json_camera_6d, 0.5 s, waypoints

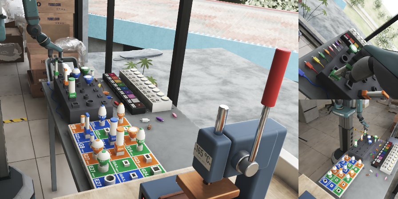R -549 -213 1776, -10 90 42, 87 -13 48, 0, tips 16 37 124, 16 55 125, 6 44 71. Base. Camera 787, 10 -90 -42
{"arm": {"position": [-0.549, -0.213, 1.776], "rotation": [-0.487, -0.412, 0.770, 0.868, -0.133, 0.478], "gripper": 0.000, "thumb": [0.016, 0.037, 0.124], "index": [0.016, 0.055, 0.125], "middle": [0.006, 0.044, 0.071]}, "base": [0.000, 0.000, 0.000]}

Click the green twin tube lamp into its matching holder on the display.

{"arm": {"position": [-0.541, -0.253, 1.758], "rotation": [-0.487, -0.412, 0.770, 0.868, -0.133, 0.478], "gripper": 0.000, "thumb": [0.016, 0.041, 0.123], "index": [0.018, 0.050, 0.124], "middle": [0.006, 0.044, 0.066]}, "base": [0.000, 0.000, 0.000]}
